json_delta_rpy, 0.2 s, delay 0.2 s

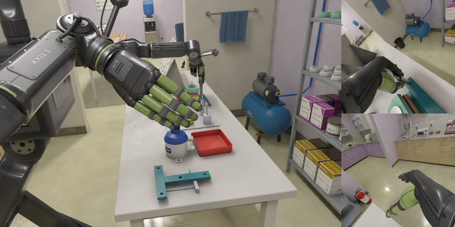R 418 -344 328, 73 18 -66, 24 -97 0, 96, tips 15 -12 123, 21 106 124, 4 106 125, -13 107 122, -28 104 102. L 652 491 91, 4 2 -100, -34 -94 -3, 10, tips 17 -30 125, 25 -54 126, 8 -55 125, -10 -39 69, -21 -40 62. Base. Camera 355 -784 497, 9 91 -41, 99 -13 -6

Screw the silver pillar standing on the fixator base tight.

{"left": {"grip": 0.19, "thumb": {"thumb_x": -0.7, "thumb_y": 6.8, "thumb_z": 1.4}, "index": {"index_x": 1.6, "index_y": -2.8, "index_z": 0.9}, "middle": {"middle_x": -0.4, "middle_y": -3.2, "middle_z": 0.9}}}
